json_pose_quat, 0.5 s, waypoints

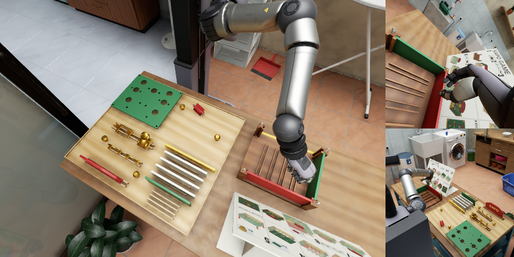R 504 -500 145, 2 0 -100, 94 -35 2, 16, tips 12 25 105, 20 53 106, 5 53 106, -9 34 55. Base. Camera 311 -789 748, -24 42 -88, 89 46 -3
{"arm": {"position": [0.504, -0.500, 0.145], "rotation": [0.006, 0.822, 0.569, 0.006], "gripper": 0.016, "thumb": [0.012, 0.025, 0.105], "index": [0.020, 0.053, 0.106], "middle": [0.005, 0.053, 0.106], "ring": [-0.009, 0.034, 0.055]}, "base": [0.000, 0.000, 0.000]}

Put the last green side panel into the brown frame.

{"arm": {"position": [0.320, -0.614, 0.141], "rotation": [0.000, 0.962, 0.272, 0.001], "thumb": [0.013, 0.025, 0.105], "index": [0.020, 0.054, 0.106]}}
